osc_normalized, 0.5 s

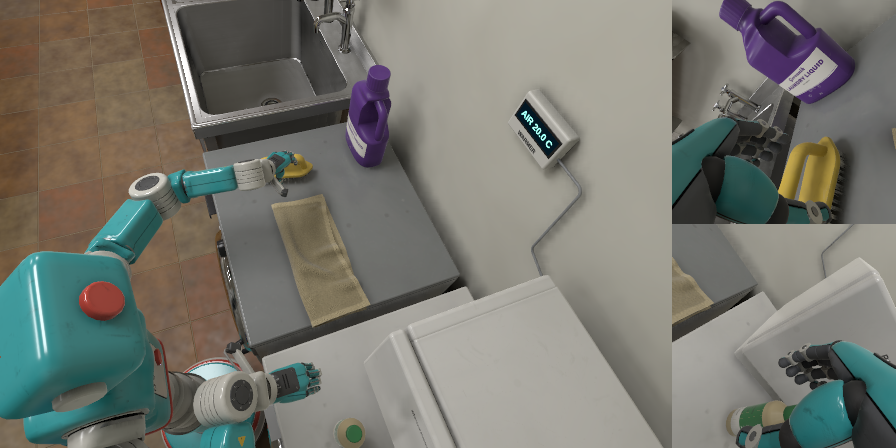R 313 -105 242, 8 0 -100, 100 0 8, 50, tips 10 1 82, 14 61 83, 3 61 82, -8 61 80, -18 62 71. L 441 383 130, 25 18 -95, -74 -60 -31, 50, tips 10 -1 82, 14 -61 83, 2 -61 82, -9 -61 80, -18 -60 72. Camera 301 -180 906, 23 43 -87, 94 -34 8

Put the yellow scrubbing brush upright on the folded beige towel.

[0.000, 0.000, 0.000, 0.000, 0.000, 0.000, -0.60, 0.000, 0.000, 0.000, 0.000, 0.000, 0.000, 0.000, 0.000, 0.000, 0.000, 0.000, 0.000, 0.000, 0.000, 0.000, -0.023, 0.268, 0.006, -0.123, -0.131, 0.545, -0.58, 0.000, 0.000, 0.000, 0.000, 0.000, 0.000, 0.000, 0.000, 0.000, 0.000, 0.000, 0.000, 0.000, 0.000, 0.000]
